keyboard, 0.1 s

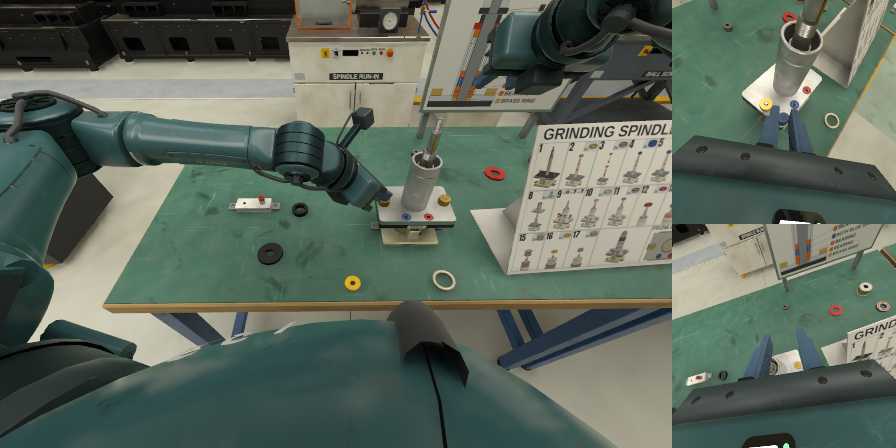R 242 159 415, 6 65 76, 100 1 -9, 34. L 87 339 364, 64 67 37, 50 0 -87, 14. Base. Head 15 50. Camera 502, 0 77 64, 100 0 0

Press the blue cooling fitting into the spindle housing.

L> d8 f7 s3 x5
